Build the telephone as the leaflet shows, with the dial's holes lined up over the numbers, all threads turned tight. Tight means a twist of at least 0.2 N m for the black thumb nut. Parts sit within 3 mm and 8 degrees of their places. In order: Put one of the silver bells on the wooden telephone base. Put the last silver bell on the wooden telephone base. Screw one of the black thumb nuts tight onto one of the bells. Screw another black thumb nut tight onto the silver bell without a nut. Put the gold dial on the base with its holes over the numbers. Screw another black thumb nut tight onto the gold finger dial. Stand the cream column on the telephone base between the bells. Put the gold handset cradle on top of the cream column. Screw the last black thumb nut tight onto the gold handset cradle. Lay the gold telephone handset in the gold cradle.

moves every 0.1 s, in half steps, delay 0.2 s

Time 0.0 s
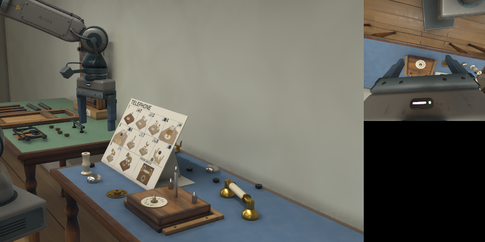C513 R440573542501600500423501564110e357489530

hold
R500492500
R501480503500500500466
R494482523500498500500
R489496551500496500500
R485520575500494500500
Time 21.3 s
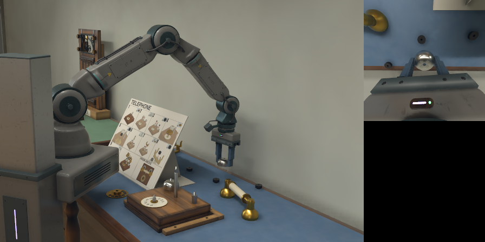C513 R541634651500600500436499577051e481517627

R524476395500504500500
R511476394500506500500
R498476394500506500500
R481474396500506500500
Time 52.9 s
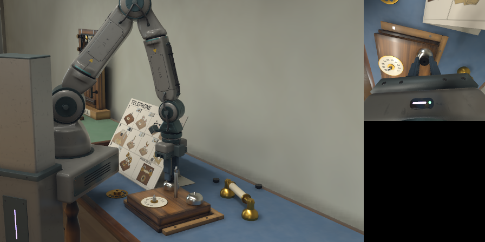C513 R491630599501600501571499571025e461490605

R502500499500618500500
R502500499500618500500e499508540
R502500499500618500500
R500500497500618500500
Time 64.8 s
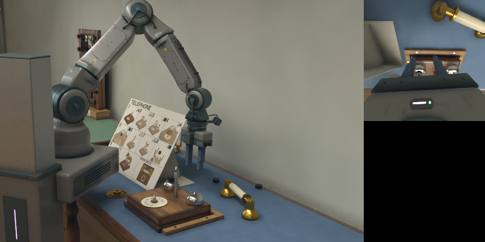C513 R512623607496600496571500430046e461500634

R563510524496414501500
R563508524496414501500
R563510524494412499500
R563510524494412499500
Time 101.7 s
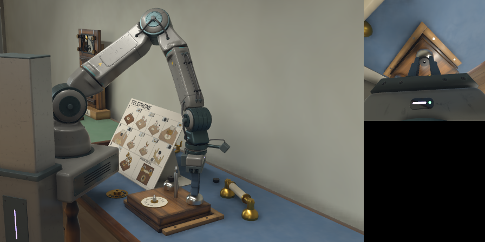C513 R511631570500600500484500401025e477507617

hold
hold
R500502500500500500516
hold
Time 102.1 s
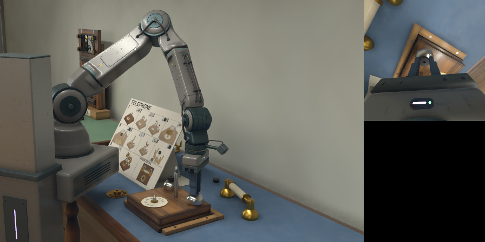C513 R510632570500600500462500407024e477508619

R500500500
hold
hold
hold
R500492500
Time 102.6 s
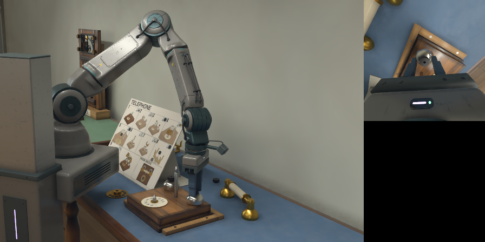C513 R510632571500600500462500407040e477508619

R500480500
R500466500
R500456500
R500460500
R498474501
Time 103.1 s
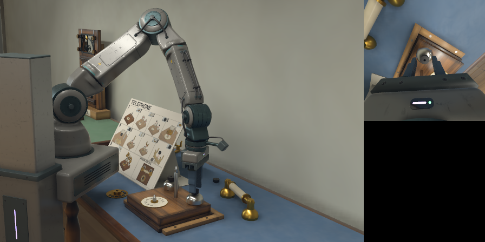C513 R510628571500600500462500407040e475506620

R500488500
R500496500
hold
hold
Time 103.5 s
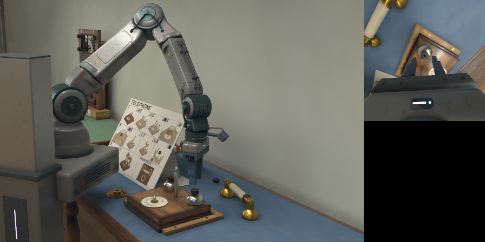C513 R510622571501600500462500407040e472503621

B498500496
B492500487
B484500474
R499500496 B476501463
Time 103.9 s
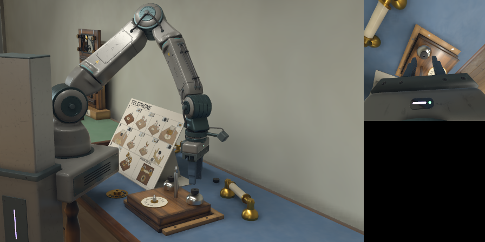C513 R510622569500600500461500408040e472503621

R499500496 B468501456
B462501448
B458501440
R499498499 B455502432
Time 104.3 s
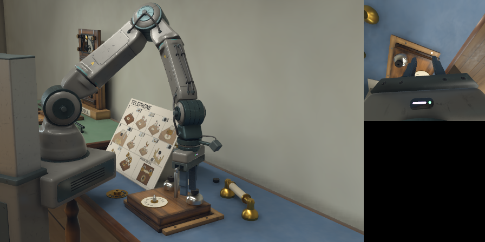C513 R503622544500600500449500414040e473503603

B454502428
R498500499500502500500 B454502428
B457502430
B460502435
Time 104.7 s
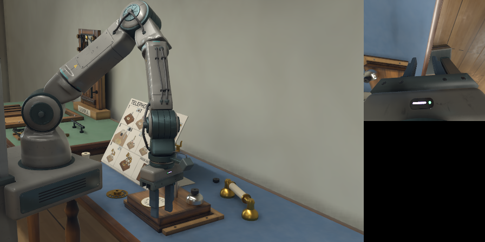C513 R484622506500600500432500426040e467503571

B465501443
B471501455
B479500467
R503500503 B488500479
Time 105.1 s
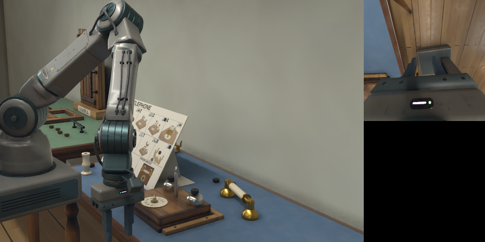C513 R462622476500600500419500441040e457503543

hold
R503500503499498502500
hold
R500500500500500500500
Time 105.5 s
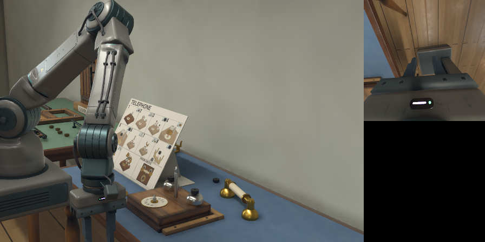C513 R455622470500600500417500445040e452503534

hold
hold
hold
hold
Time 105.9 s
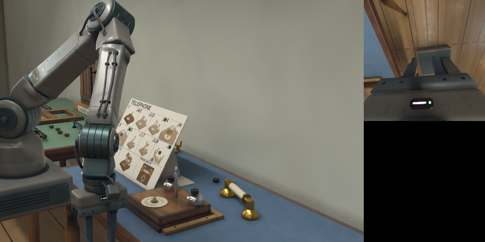C513 R456622470500600500417500445040e452503534

hold
hold
R499488502
R501474509500498500512
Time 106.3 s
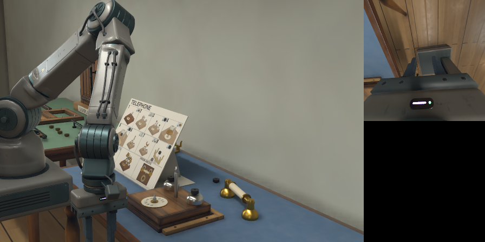C513 R456622470500600500417500445040e452503534

R506468534500494500500
R512472564500490500500
R517488590500488500500
R517504603500488500500
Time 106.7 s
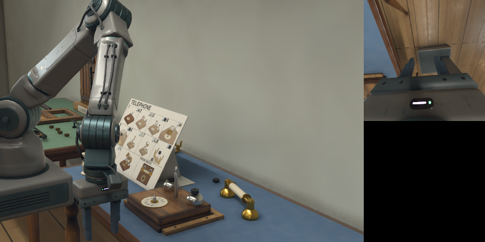C513 R456617475500600500418500443052e450500538

R519514610500486500500
R518516611500486500500
R518514611500484500500
R518514611502484501500
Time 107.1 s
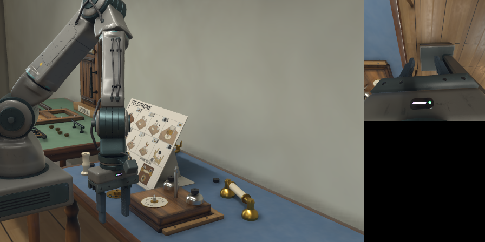C513 R460618497500600499424500435052e445494552

R514514610502484501500
R510514611500482500500
R505514611500480500500
R501514611500482500500
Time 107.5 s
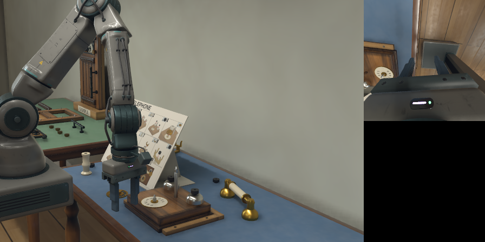C513 R463621520500600500432500426052e439492565

R497514610502482501500
R493514610502480501500
R488514611500480500500
R484516611500482500500
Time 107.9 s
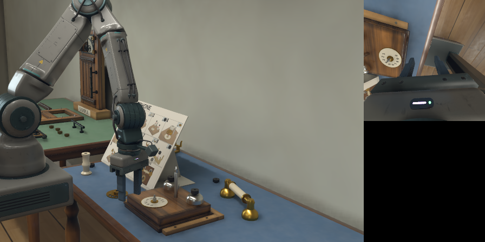C513 R463624544500600500443499418052e432491577

R478514609500482500500e458506561
R474514608502482501500e452510565
R471514606502482501500e445516571
R469514606500484500500e440518569
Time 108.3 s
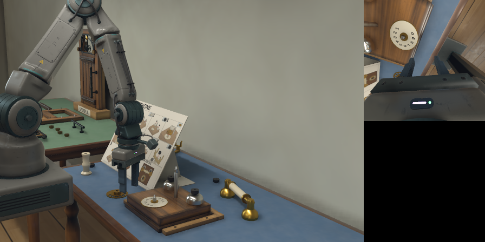C513 R459627567500600499456499410052e424491589

R468514608500484500500e433522571
R466514607503486499500e431524564
R467514605503488499500e417536572
R468518601500488500500e398562590
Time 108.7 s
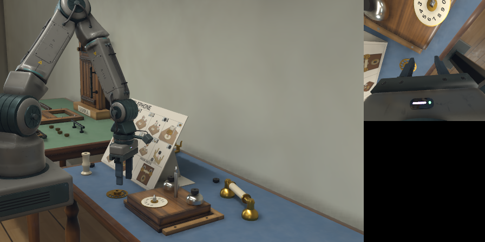C513 R452630590500600499467499406052e411496604

R475536584500488500500e424572583
R481554561500490500500e471560555
R492552527502494501500e506540530
R499536508
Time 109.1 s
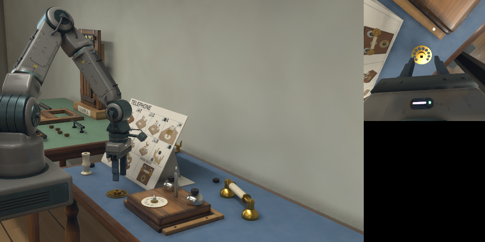C513 R445636609500600499475499403052e393507621

R500518500
hold
hold
hold
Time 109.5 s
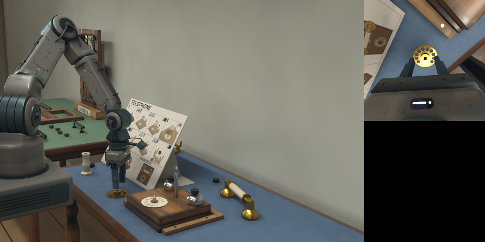C513 R444643611500600499476499403052e395514626

hold
R500500500
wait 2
R498506499
R496512500
R494524500
R492532499
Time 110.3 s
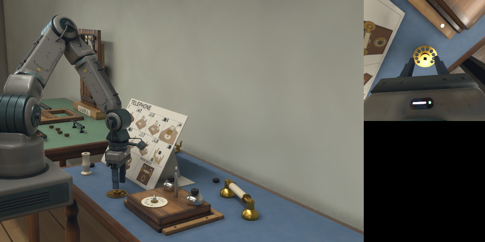C513 R444643611500600500476500403052e395514626

R496528499
R497518501
R500508500
hold
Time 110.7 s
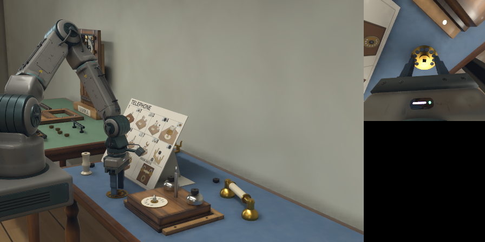C513 R443649611500600499476499403052e397518628

R500500500
R500500500500500500460
R500500500500500500460
R500500500500500500465
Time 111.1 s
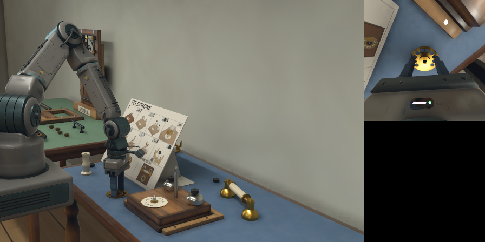C513 R443650611500600500476499403052e397518629

hold
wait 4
R500486500500498500500
R501470498500492500500
R509448488500470500500
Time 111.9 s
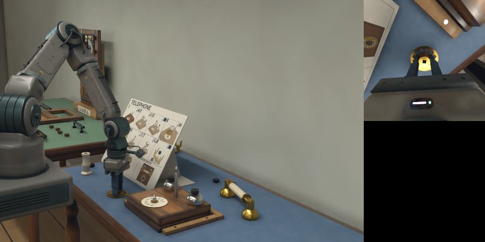C513 R443650611500600500476500403029e397518629

R520432475500442500500
R535438458500422500500
R546452445500412500500e542460458
R552464441499410502500e552468460
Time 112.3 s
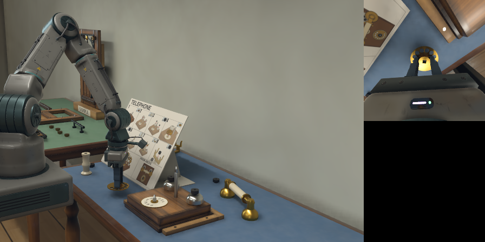C513 R445640609500600500499500400029e396510623

R550468442498408499500
R548470446500408500500
R546470447500406500500
R546472447500406500500
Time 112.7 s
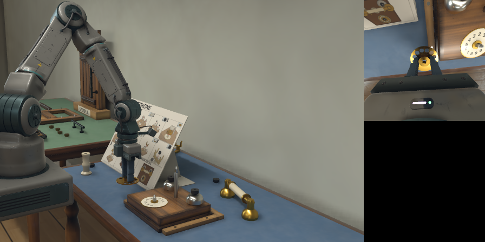C513 R455631597500600499560499420029e406502613

R543472448500408500500
R546470447500408500500
R548468446500408500500
R550468442500408500500
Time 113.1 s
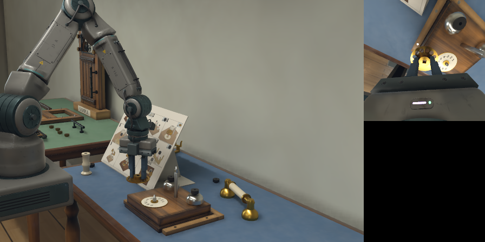C513 R465625586501600500597499475029e416495601

R548476441499408502500
R542504452500416500500
R530532466500428500500e554516469
R515542484500456500500e545522487
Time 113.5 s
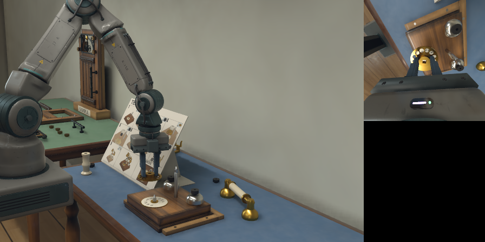C513 R475619574500600500591500541029e424491588

R504534495500482500500
R498518499
R498506499
hold
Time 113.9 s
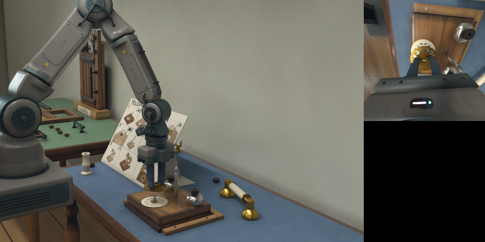C513 R480626570500600500571500570029e434494584

hold
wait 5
R497510503
R494522504501498498500
R495528502
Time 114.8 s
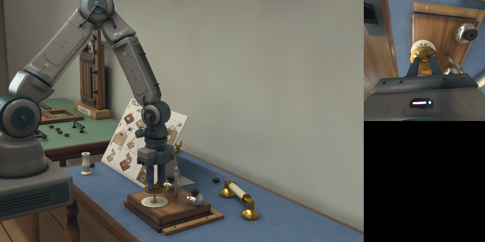C513 R479627570500600500571499570029e434495584

R496526499
R497522501
R499520502
R500520500
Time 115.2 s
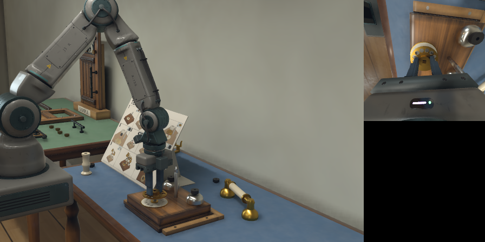C513 R478633570501600501571499571029e438497583

R500520500
R500514500
R500504500
hold
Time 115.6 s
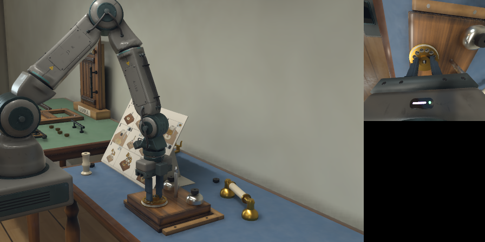C513 R478637570501600501571499571029e441500582

hold
R500504500500500500515
hold
hold
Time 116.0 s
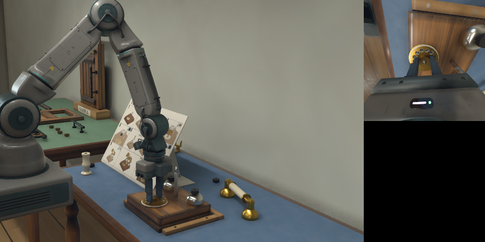C513 R478637570501600501571499571029e441500582

hold
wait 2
R500488500
R499474502500498500503
R493450512500490500500
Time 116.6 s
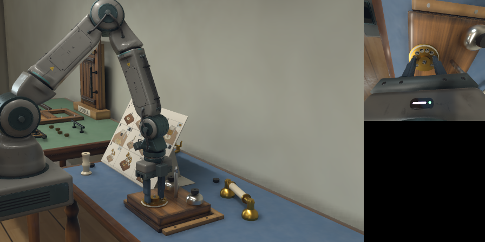C513 R478637570501600501571499571044e442500582

R484436526500482500500
R467452554500474500500
R451478578500468500500
R444496592500464500500
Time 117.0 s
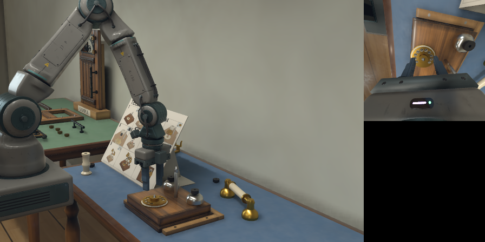C513 R476627574501600501564499577047e433494584

R441500593500462500500
R442500591500460500500
R441500593500456500500
R441502593499454502500
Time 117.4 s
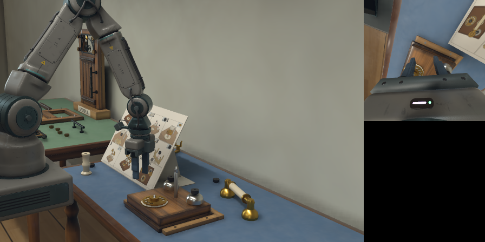C513 R464626593501600501541499591047e422490589

R441502593499452502500
R441502593500452500500
R443500594502450501500e456506532
R442500591502448501500e458510533
